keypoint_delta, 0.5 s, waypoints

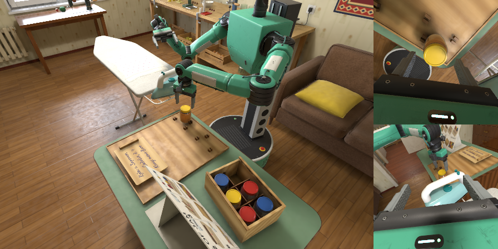R -120 479 1247, 32 28 -91, -95 10 -31, 110. L -14 675 918, -1 100 1, -89 -1 46, 82. Base. Camera 803, 0 67 74, 100 1 0

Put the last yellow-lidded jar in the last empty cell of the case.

R500499499500502501500502501 L501534500498499501498500501 B500500500
